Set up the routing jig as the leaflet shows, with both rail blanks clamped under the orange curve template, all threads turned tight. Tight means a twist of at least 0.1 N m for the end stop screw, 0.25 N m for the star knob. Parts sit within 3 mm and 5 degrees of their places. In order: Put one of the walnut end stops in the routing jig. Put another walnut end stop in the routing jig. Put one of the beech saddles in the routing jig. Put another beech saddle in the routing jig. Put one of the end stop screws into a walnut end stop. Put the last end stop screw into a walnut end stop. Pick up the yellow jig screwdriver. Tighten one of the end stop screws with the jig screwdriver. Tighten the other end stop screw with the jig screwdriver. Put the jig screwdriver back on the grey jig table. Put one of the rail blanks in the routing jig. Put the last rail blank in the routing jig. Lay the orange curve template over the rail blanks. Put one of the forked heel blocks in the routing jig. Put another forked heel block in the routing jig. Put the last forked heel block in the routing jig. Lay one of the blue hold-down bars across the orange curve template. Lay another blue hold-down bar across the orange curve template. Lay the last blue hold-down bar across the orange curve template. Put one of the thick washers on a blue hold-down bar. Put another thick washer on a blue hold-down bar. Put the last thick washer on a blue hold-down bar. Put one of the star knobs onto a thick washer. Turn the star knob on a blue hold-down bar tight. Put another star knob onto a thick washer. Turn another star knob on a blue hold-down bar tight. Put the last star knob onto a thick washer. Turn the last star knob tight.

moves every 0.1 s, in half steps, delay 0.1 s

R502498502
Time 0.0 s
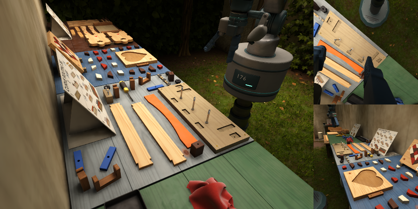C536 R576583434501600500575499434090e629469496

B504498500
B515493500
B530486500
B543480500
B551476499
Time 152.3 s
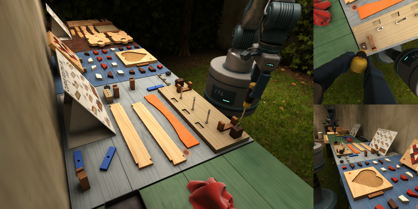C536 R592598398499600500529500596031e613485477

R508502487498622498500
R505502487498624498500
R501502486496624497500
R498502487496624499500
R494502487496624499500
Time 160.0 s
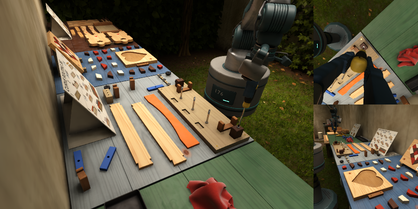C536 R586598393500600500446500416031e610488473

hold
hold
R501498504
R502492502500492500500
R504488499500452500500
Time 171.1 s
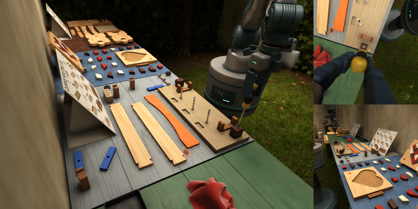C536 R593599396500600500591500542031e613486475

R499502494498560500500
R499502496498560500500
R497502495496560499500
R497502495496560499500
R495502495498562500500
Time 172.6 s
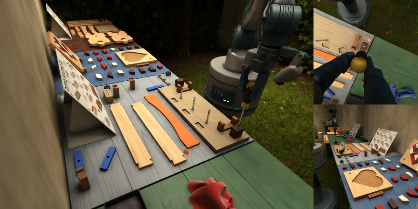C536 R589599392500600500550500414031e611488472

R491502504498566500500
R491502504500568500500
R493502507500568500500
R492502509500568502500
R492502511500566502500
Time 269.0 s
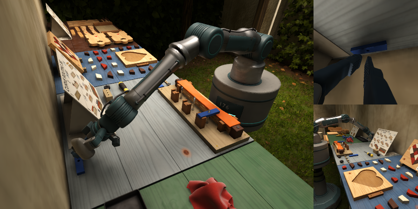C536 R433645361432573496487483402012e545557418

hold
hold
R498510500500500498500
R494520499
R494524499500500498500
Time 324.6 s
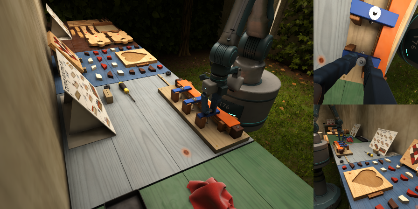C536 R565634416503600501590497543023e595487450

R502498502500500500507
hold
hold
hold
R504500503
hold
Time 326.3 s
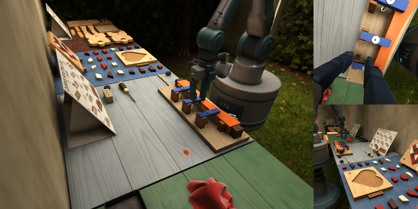C536 R553623424503600500589497546033e595484461

R389512569502490502500
R389512571502490502503
R387512570501490504500
R387512570501490504500
R387514568502490502500
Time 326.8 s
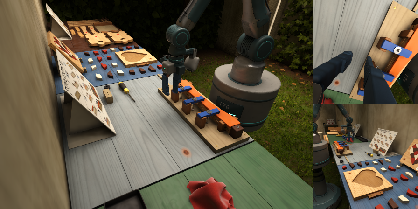C536 R522626442503600500584498554036e579489464

R387514568502492502500
R389512569502492502500
R389510569501490504503
R389512569501490504500
R389512569502490502505
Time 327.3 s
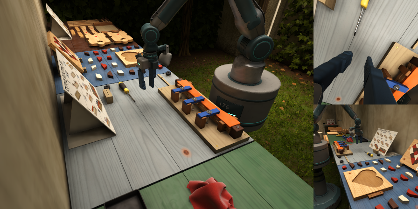C536 R494629460502600500580498560036e561499471

R387512568502490502500
R387512568502490502500
R389512569501492504500
R390512567501492504500
R390514567501490504500
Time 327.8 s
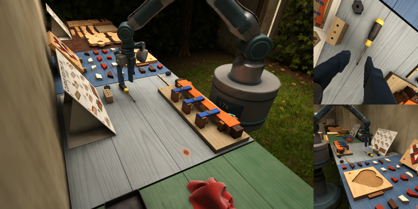C536 R466633477502600500574499567041e544515479

R392518565500490502503
R401528561500492502500
R417536550502494502500
R447540533502496502500
R475536516
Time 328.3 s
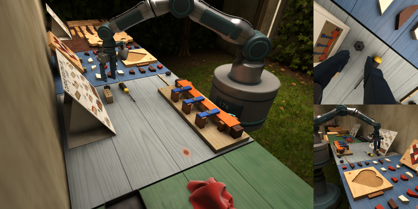C536 R440639493502600500569499572044e528540487

R493522507
hold
hold
hold
hold
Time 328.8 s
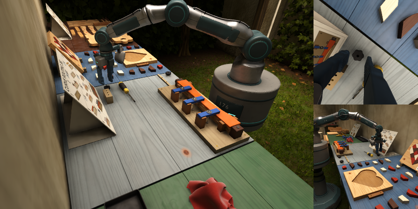C536 R436644495501600500569499573044e526547488

hold
R505496497
hold
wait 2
R502510498500498502500
R498526498497496504500
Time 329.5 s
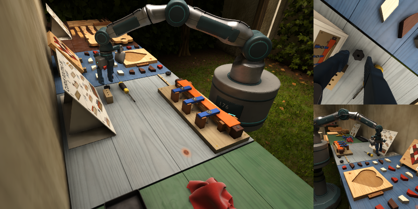C536 R437644494501600500569499573044e526547488

R501536496
R500536498500498502500
R502528498
R500518498
R500508498500500500500
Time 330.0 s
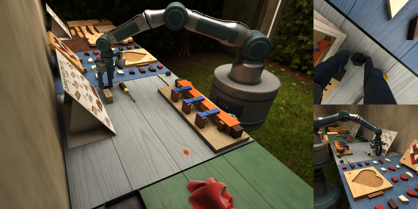C536 R436653494499600500567501574044e525551488

R502500498
hold
hold
hold
R502496500500500500460
R502496500500500500460
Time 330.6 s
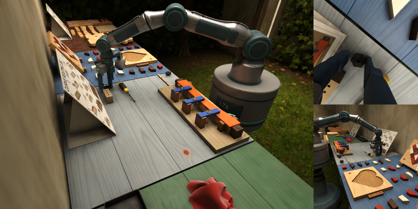C536 R436654494499600500567501574044e524552488

R504496501500500500460
R504498501500500500490
R504496501500500500490
R502496500500500502490
hold
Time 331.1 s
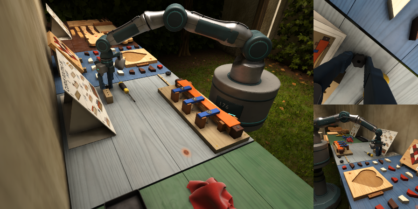C536 R436653494500600500567500574035e524552488

hold
hold
R504496499
hold
hold
hold
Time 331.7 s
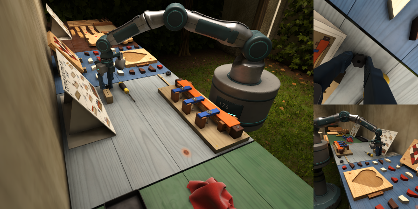C536 R436653493499600500567501574035e524551488

R504482499
R511462498500498500500
R529436489500494500500
R548422481500490498500
R575418467500484498500
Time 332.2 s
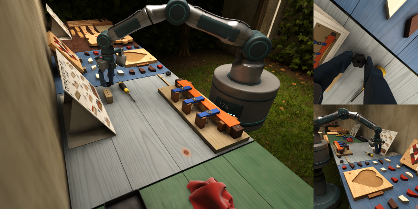C536 R439645492499600500565501576035e526545487

R598430457500478498500
R613446452500474500500
R619460451500472498500
R622470448500472498500
R622476448500472498500
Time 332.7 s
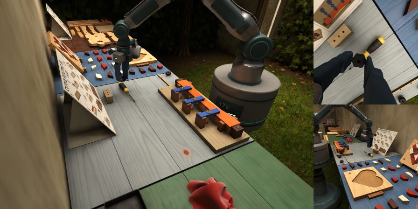C536 R464631481498600500549501587035e543516482

R624480446500472498500
R624482448499472496500
R624482448499470496500
R624482448500470498500
R624482446500472498500
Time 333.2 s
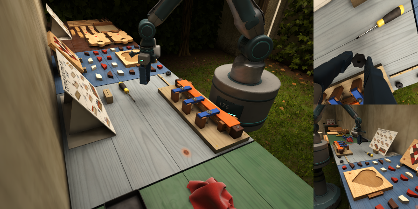C536 R494627468499600500526500597035e562498475

R624482446500472498500
R622484448498472498500
R622484448498472498500
R622484448498472498500
R622486448500472498500
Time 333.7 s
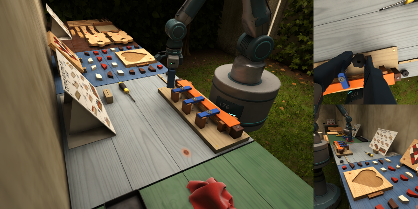C536 R524623454499600500502500600035e582487471

R613490452500474498500
R600492458498476498500
R573498469498482498500
R547502478498490498500
R521504488498496498500
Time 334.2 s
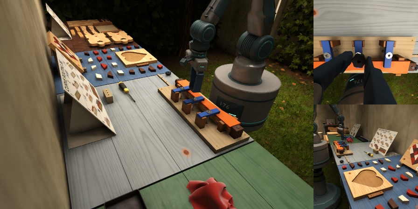C536 R548622444499600501482499598035e599481470

hold
hold
hold
hold
R502512502500498500500
R504526503
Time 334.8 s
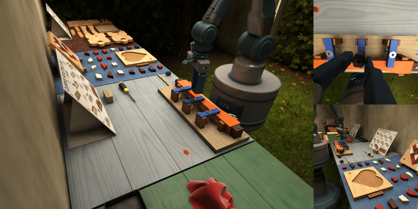C536 R549622443500600500481500598035e600481469

R504532503
R502526502
R502518502498500502500
R502514500
R502512500
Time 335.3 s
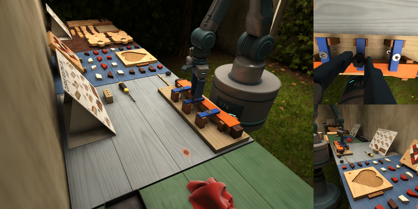C536 R549629444500600499480501598035e594483467

hold
hold
R502506500
R502500498
R504492499
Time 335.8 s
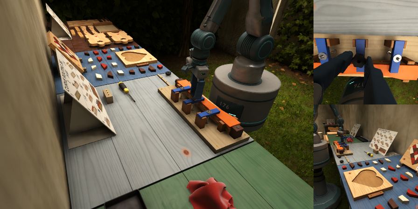C536 R549630444500600499481501598035e593484466

R505492497
R507492497
R508492500
hold
R507498503
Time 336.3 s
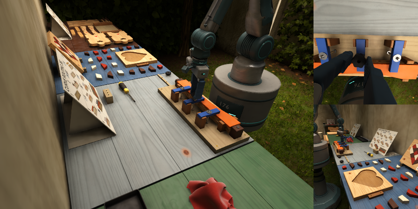C536 R549629443500600500481500598035e594483466

hold
R507498505
R505496505
R503496507
R501498504
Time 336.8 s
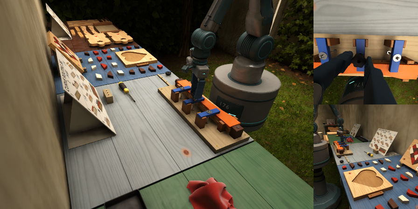C536 R549629444499600499481501598035e594483467

R500498502
hold
R500498500
R500498498
R501498496
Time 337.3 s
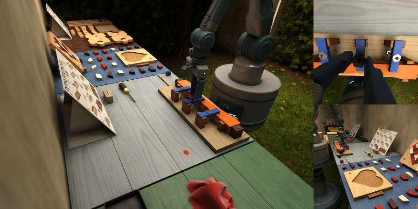C536 R549629444500600499480501598035e593483466

R505498497
hold
R504496501
R504496503
hold
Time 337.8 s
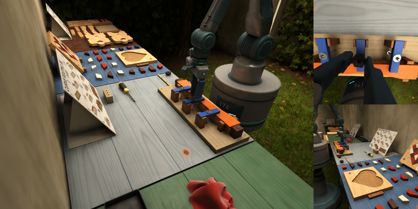C536 R549629443500600499480500598035e593483466

hold
hold
R502500500
R504506501
R504506501
R504504501
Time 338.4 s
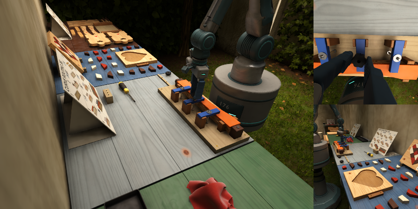C536 R549630443500600499481501598035e593484466

R502498500
hold
hold
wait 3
R510498502502546500500
R518498501502592500500
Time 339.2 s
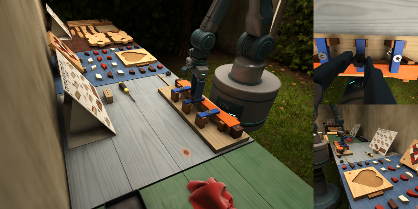C536 R549630443500600499481501598035e593484466

R523498498500618500500
R521498496500618500500
R520498492498618500500
R516498489498620500500
R515498486498620500500
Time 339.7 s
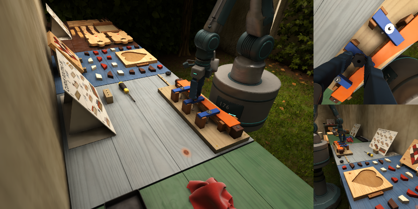C536 R553630443499600501558500581035e595483466

R511498486496620499500
R507498483496620499500
R505498485498620502500
R501498484498620502500
R497498485498620502500
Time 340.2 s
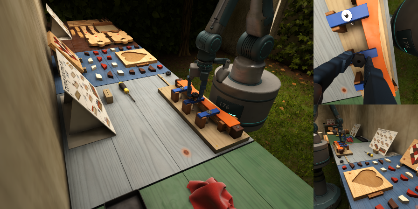C536 R554630438501600501598500480035e595483464

R494498489500620502500
R492498490500620502500
R489498494500620502500
R488498498500620502500
R488498500500620502500
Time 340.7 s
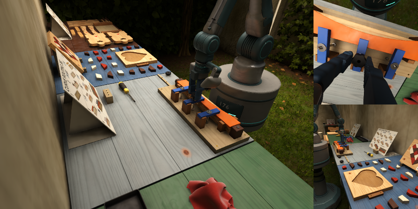C536 R551630435501600500533500405035e593484462

R487498504502620502500
R488500508502622500500
R490500510502622500500
R493500515502620500500
R495500515502620500500
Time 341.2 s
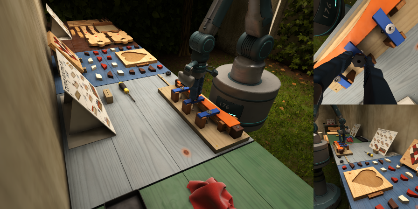C536 R547630436501600500443500418035e591485462

R499500518502620500500
R503498519502620500500
R506498520502620500500
R509500518500620500500
R513500517500620500500
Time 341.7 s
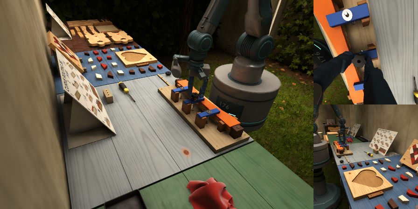C536 R546630440500600500402500518035e590485464

R515498515502612500500
R513498508502574498500
R507500503500532498500
hold
R504498501500500500500
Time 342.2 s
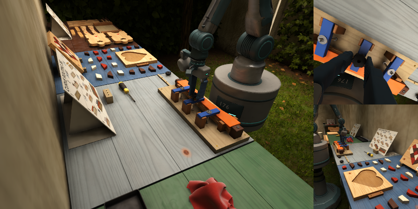C536 R547630443500600500441500580035e591484465

hold
hold
R504500503500498500510
R502500502500492500500
R496500499500454500500
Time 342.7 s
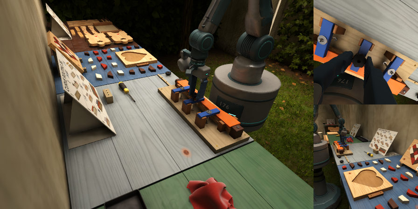C536 R547630443500600500440500580038e591484465

R489498492500410500500
R488496486500386500500
R494496480500380500500
R498498479500380500500
R504498478500380500500
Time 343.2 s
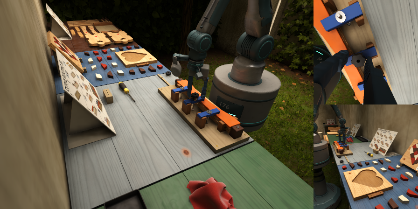C536 R545630440500600500401500511045e590485464

R508498481500382500500
R512498482500382500500
R515498485500382500500
R517498487500382500500
R520498492498382500500
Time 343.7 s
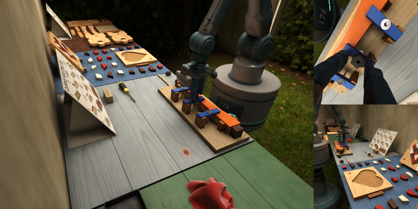C536 R547630435500600501440501420045e590485461

R521498496498382498500
R524498501500380498500
R524498502500380500500
R521498506500382500500
R520498512500382500500
